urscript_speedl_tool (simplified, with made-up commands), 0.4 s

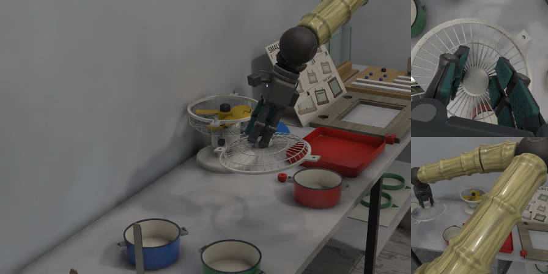R 113 588 1441, -39 92 -5, -7 2 100, 40. Camera 822, -1 38 92, 100 2 0

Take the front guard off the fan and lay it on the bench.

speedl(in_tool([-0.094, -0.123, 0.178, 0.31, 0.20, -0.72]), a=5)
rq_move(187)
